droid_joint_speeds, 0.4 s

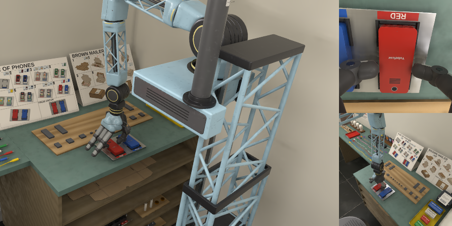R joints 0 78 -2 110 -20 -9 -69, 534 -9 31, 0 2 -100, 3 100 2, 46, tips 0 -36 158, 30 124 158, 0 34 161, -30 119 162. Torso joints 848. Camera -554 894 1022, 57 -67 -49, -70 -70 13

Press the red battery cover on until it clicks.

[0.00, -0.03, 0.00, 0.03, 0.00, 0.00, 0.00, 0.74, 0.000, 0.011, 0.000, 0.000, 0.002, -0.003, 0.000, -0.014, 0.000, 0.000, 0.005, -0.005, 0.000]
